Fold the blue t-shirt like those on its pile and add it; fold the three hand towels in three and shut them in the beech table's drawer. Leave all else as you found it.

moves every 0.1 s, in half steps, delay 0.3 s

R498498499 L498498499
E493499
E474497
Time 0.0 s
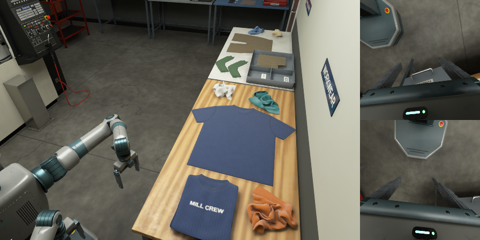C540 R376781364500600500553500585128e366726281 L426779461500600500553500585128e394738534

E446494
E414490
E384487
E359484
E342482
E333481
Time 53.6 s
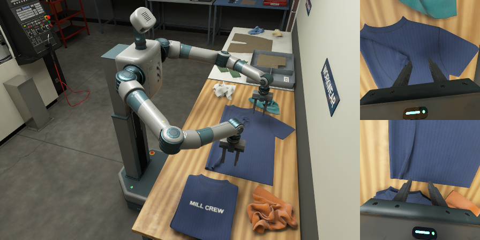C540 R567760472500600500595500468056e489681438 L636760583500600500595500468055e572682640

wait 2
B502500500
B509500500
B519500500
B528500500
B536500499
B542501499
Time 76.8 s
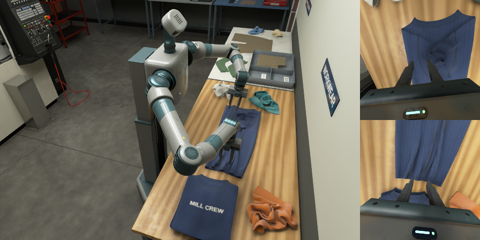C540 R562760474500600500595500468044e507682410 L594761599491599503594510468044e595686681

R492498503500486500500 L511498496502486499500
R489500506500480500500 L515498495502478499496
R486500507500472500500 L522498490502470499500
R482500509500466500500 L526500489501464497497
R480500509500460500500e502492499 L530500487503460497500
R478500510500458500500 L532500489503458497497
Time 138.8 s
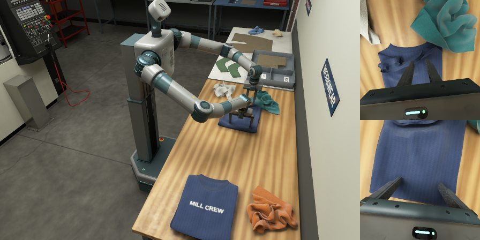C540 R605777575510595529595499468128e528697510 L629764621501600500595499468039e589691696

L423502487
L420504490
L417510493
L418514497
L425516499
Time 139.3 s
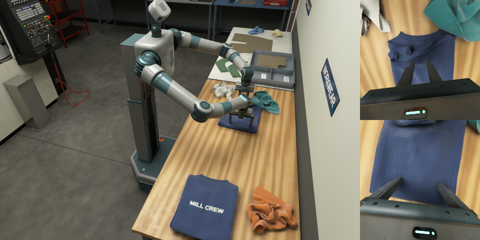C540 R605777575510595529595499468128e528697510 L613764617501600500595499468039e588692698

L439520500
L456524501
L473530501
L485534501
L492532501
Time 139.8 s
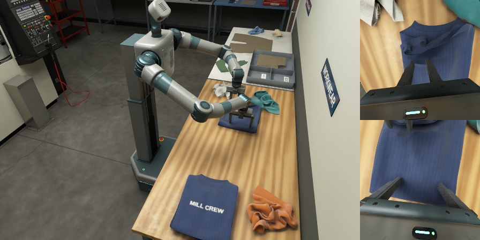C540 R605777575510595529595499468128e528697510 L597768616501600500595499468039e586697700

L496524501
hold
hold
hold
hold
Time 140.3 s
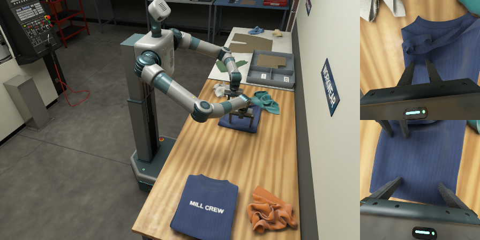C540 R605777575510595529595499468128e528697510 L595774616500600500595500468039e584700700

hold
hold
L500500500
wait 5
L498500501501498502500
L498502501
hold
L497502499
L497502499
hold
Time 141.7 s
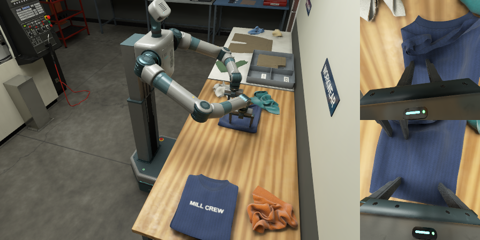C540 R605777575510595529595499468128e528697510 L595774616499600500595501469039e584701700

L498502501
hold
L501502502
L503502509
L506502517
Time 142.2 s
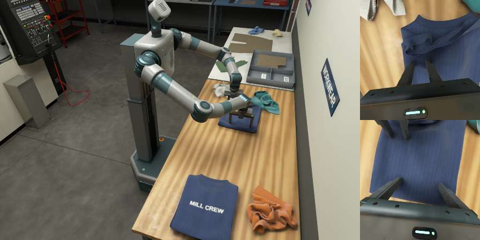C540 R605777575510595529595499468128e528697510 L595775616499600500595501469039e584701700

L506502523
L507500527
L507500527
L507500527
L507502527
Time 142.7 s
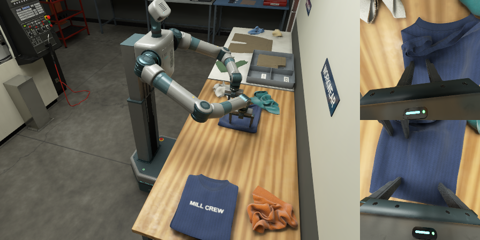C540 R605777575510595529595499468128e528697510 L596776618499600501595501469039e584701702

L507502527
L509502525
L509502526
L509502526
L507502527
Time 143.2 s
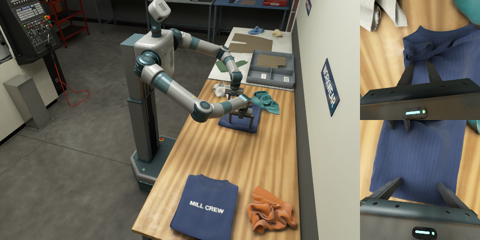C540 R605777575510595529595499468128e528697510 L598776624499600500595501469039e583701707

L507502527
L507502527
L507502527
L507502525
L507500527
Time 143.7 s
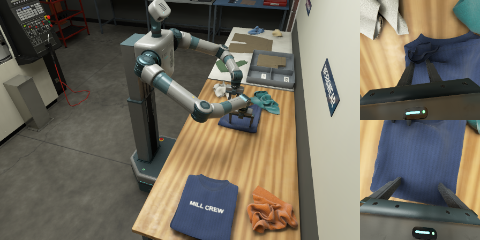C540 R605777575510595529595499468128e528697510 L600777629499600500595501469039e582700711

L507500527
L507500527
L507502527
L509500526
L509500525
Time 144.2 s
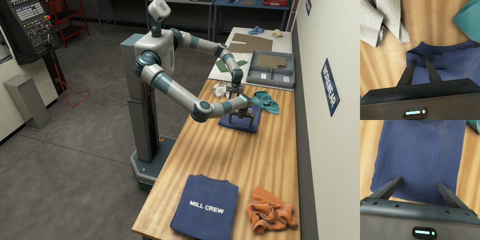C540 R605777575510595529595499468128e528697510 L602777635499600500595501469039e581699716

L509500525
L507500525
L507500527
L507500525
L506500517
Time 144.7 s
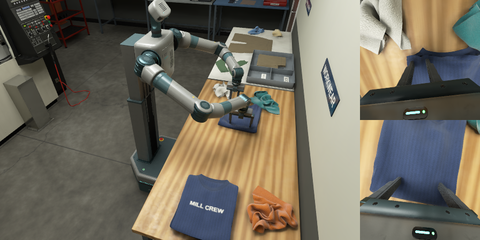C540 R605777575510595529595499468128e528697510 L603777640499600500595501469039e579698720

L503500509
hold
hold
hold
L499496503
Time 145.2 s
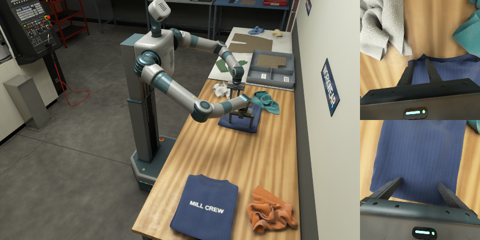C540 R605777575510595529595499468128e528697510 L605777644499600500595501469039e578697724

L500492506499502498500
L503484509
L505476509499502498513
L508462499
L509454488500500500514
L512450474
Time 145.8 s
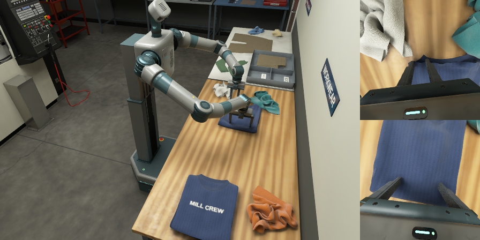C540 R605777575510595529595499468128e528697510 L606775646500600500595500468051e578696725

L515454465500500500511
L519466457
L519480453500500500510
L521492450
L523498445500500500510
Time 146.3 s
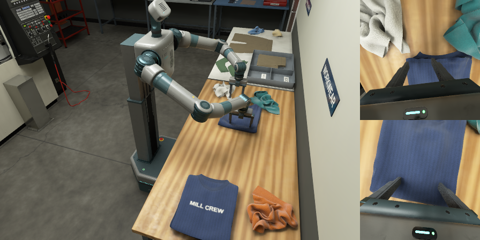C540 R605777575510595529595499468128e528697510 L608767642500600500595500468076e580693723

L524498441
L525498438499500498510
L525500438
L524500441499500498510
L521502444
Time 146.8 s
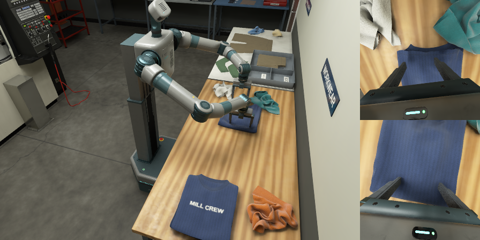C540 R605777575510595529595499468128e528697510 L613766631500600500595500468106e584693712

L516502450500500500507
L513508457
L509514465500500500503
L504524475499500498500
L502530482
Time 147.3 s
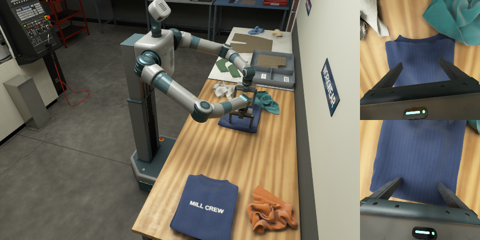C540 R605777575510595529595499468128e528697510 L618766619500600500595500468123e587694699

L500528489
L499522492
hold
hold
hold
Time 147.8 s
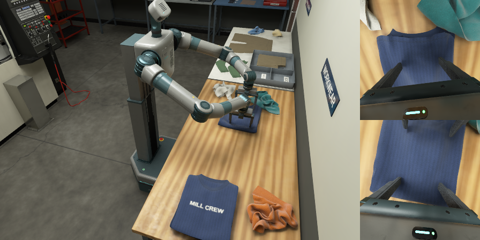C540 R605777575510595529595499468128e528697510 L619771614500600500595500468127e587697693

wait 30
L498500501
R497506503501500502500 L498502501
R496504501 L498504501
L498506501
L498506501
R496504501 L498504501
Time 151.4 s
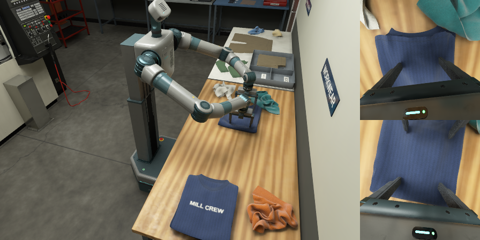C540 R605777575510595529595500468128e528697510 L619773614500600500595500468127e587698693

L498504501
L498506501
L498506501
R496502501 L498506501
L498506501
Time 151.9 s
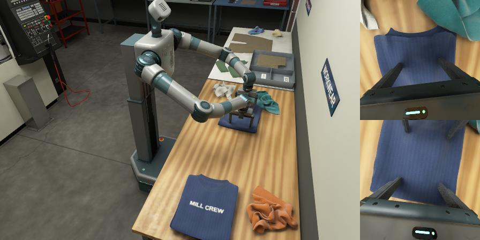C540 R605777575510595529595500468128e528697510 L619774614500600500595500468126e586698693

R496504501 L498506501
L498506501
L498504501
L498506501
L494506500501498502500
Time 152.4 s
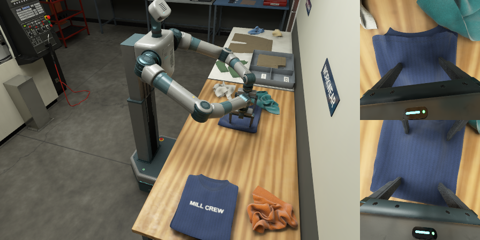C540 R605777575510595529595500468128e528697510 L619776614500600500595500468126e586699693

R492504501501496502500 L490506501501496502500
R487504500501492502500 L480506503500492500500
R483504500500488500500 L472504504500488500500
R478504499500484500500 L460502506500484500500
R474506499501480502500 L451500507500480500500
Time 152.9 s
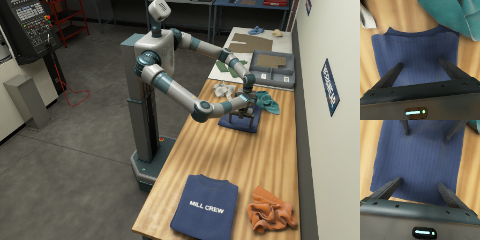C540 R605777575510595529595500468128e528697510 L618777614500600500595500469126e586700692

R471506497501476502500 L441502506500478500500
R467506497501474502500 L434502504501474502500
R464506496501472502500 L429502502501472502500
R464506496499472503500 L428502500501472502500
R464506496499470503500 L425504499501472502500
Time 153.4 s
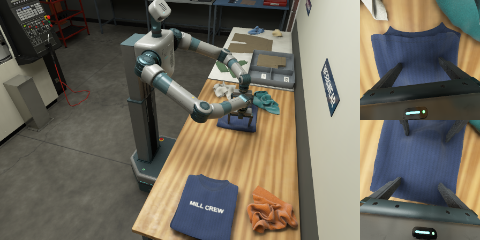C540 R602777575507595530598500479128e527697508 L611777615501600499598499480127e584702696

R463506498499470503500 L425504499501472502500
R463506496501470502500 L425502499501472502500
R464506496501470502500 L424504495501472502500
R464506494501470502500 L425502492501472502500
R463504496499470503500 L425504491501470502500
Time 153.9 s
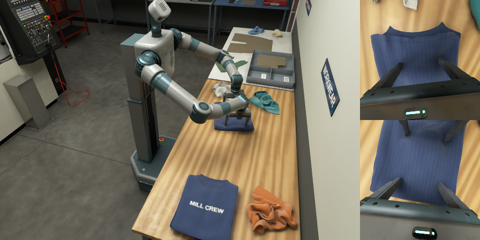C540 R595777574500595531600500499128e526696507 L597777615501600500600499500127e582707699

R463504496499472503500 L426504490501470502500
R463504496499470503500 L426504488501470502500
R464504496501470502500 L428504487501472502500
R464504496501470502500 L426502484501472502500
R464502496501470502500 L426504484501472502500
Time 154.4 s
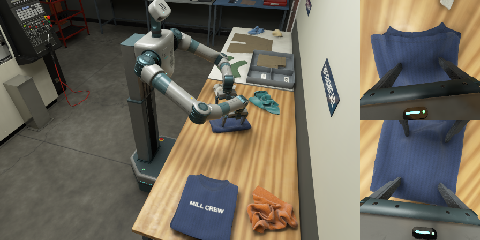C540 R589777574494595530598500520128e525696505 L582778614501600500598499521127e579712698

R464502496498470501500 L426502482500472500500
R464502496498472501500 L428504481500472500500
R466502495498472501500 L429504478501470502500
R466500493499472503500 L430502476501470502500
R466500493501470502500 L429502474499470503500
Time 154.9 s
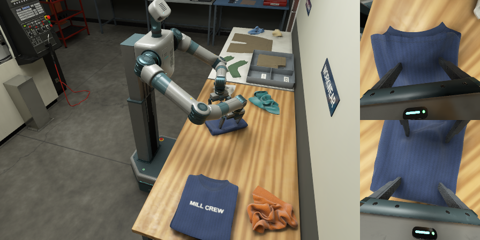C540 R583777573488595529592500540128e524695504 L568778611501600500592499540126e576719694

R466500495501470502500 L431502473498472501500
R464500496501470502500 L433504473500472500500
R464500496498470501500 L432504471501472502500
R466498495498470501500 L434504470501472502500
R469498496498470501500 L436502468499472503500
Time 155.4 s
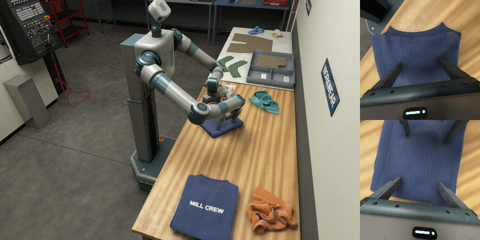C540 R577777572482595526582500558128e523695503 L554778606500600500581500558127e571726687

R467498497501470502500 L437502467500472500500
R467498497501472502500 L437504467500470500500
R467498497500472500500 L439502464500470500500
R469498496498472501500 L441502464499470503500
R469498496498472501500 L442502463498472501500
